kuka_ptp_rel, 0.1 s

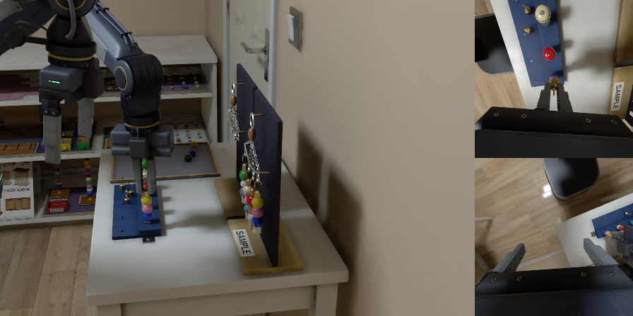R joints 1 7 -4 99 -19 80 18, 377 -312 268, -11 2 -99, 30 95 -2, 110. L joints -25 65 21 70 -39 66 -44, 485 -115 92, 0 0 -100, 97 -23 0, 11. Torso joints 515. Base. Camera 486 -1196 594, 15 91 -38, 99 -16 0

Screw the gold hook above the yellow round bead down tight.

L: PTP_REL {A1 0.96, A2 0.40, A3 1.86, A4 0.04, A5 -1.78, A6 0.68, A7 -10.40}
L: GRIP(0.0)
